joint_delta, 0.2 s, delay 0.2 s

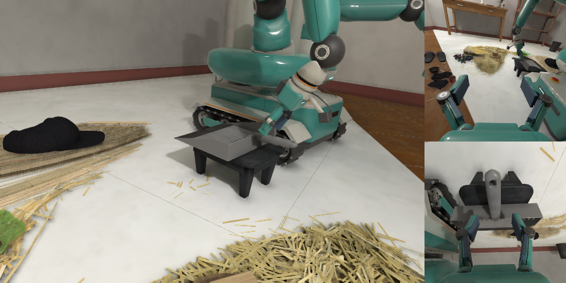R joints 38 47 107 132 -47 3, 286 -435 204, -46 -3 -89, 6 -100 0, 64. L joints 23 71 68 57 87 43, 556 124 347, -2 -100 -7, -99 1 10, 96. Torso joints 23. Camera 662 -1048 433, -65 67 -37, 70 71 6

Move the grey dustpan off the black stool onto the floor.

R515529500464524524500
